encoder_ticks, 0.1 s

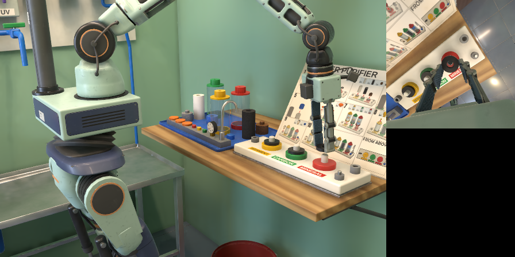R joints 27 51 -25 83 30 46 -42, 481 -405 110, 10 -4 -99, -36 -93 0, 46. Torso joints 428. Base. Camera -385 -1095 479, 52 80 -29, 83 -56 -3
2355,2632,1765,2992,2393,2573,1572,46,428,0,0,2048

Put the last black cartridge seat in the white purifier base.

2358,2645,1772,2993,2397,2559,1569,37,428,0,0,2048
